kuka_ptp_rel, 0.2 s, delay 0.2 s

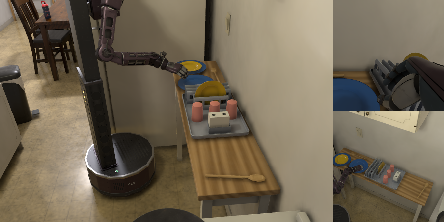R joints -29 20 9 106 -41 -35 105, 360 -382 112, 60 -7 -79, 41 -83 38, 18, tips 13 24 104, 18 55 105, 4 55 105, -10 56 102, -23 56 92. Torso joints 901. Base. Camera -335 -1769 871, 32 78 -54, 91 -41 -4

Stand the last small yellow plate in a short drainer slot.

PTP_REL {A1 1.51, A2 -3.39, A3 -4.00, A4 -2.27, A5 -11.32, A6 3.50, A7 -0.32}
GRIP(17.7)
SET_torso({t1 -0.9})
